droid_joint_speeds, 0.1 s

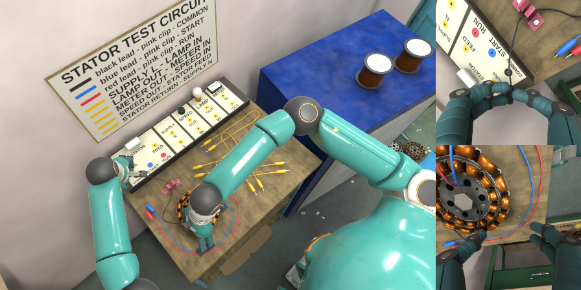R joints 136 23 -91 85 -71 63 101, 440 182 61, 5 25 -97, -97 23 1, 72, tips 0 -46 146, 12 44 146, -12 44 146. L joints 118 56 -84 60 -76 70 158, 719 194 83, 29 -20 -93, -58 74 -34, 4, tips 0 14 130, 12 -6 131, -12 -7 132. Torso joints 385. Base. Camera 253 241 942, 34 -32 -88, -73 -68 -3

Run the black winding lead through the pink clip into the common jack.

[0.00, 0.00, 0.00, 0.00, 0.00, 0.00, 0.00, 0.43, 0.000, 0.000, 0.000, 0.000, 0.000, 0.000, 0.000, 0.000, 0.000, -0.48, 0.12, 0.55, -0.25, 0.79, -0.25, -0.43, 1.00, 0.000, 0.000, 0.000, 0.000, -0.010, 0.000, 0.000, 0.000, 0.000, 0.000, 0.000, 0.000, 0.00]
